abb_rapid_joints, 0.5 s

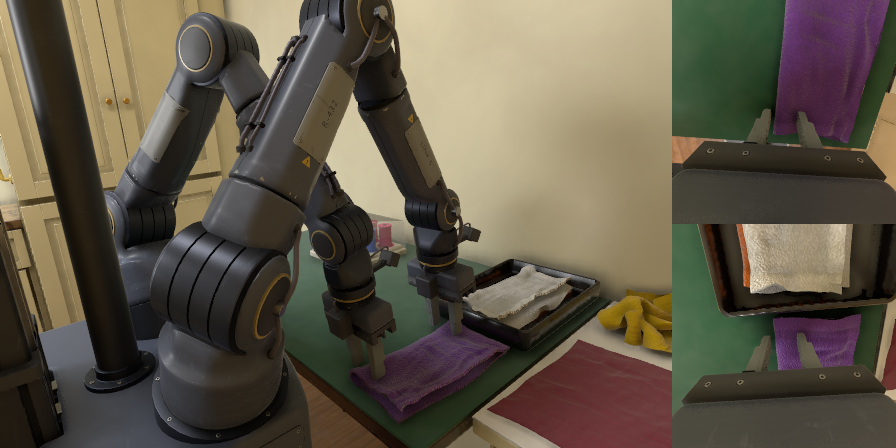R joints -30 45 -31 109 1 24 5, 471 -161 26, 15 0 -99, 1 -100 0, 37. L joints -66 59 -7 103 -22 34 80, 285 -158 27, 16 1 -99, 0 -100 -1, 37. Torso joints 495. Base. Camera -79 -593 412, 57 78 -27, 79 -61 -7
T_ROB_R: MoveAbsJ [-29.8,45.1,-31.1,109.2,1.3,23.5,4.8], vmax, fine, tool0;
T_ROB_R: g_MoveTo 36.9;
T_ROB_L: MoveAbsJ [-66.1,59.2,-6.6,102.7,-21.8,33.9,80.3], vmax, fine, tool0;
T_ROB_L: g_MoveTo 37.0;
Set_torso [495.1];
Set_base [0.0,0.0,0.0];

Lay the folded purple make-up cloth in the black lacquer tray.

T_ROB_R: MoveAbsJ [-29.1,46.0,-30.7,109.0,1.5,22.7,4.6], vmax, fine, tool0;
T_ROB_L: MoveAbsJ [-66.1,60.3,-6.8,102.7,-21.9,32.9,80.5], vmax, fine, tool0;
Set_base [0.0,-0.2,0.0];
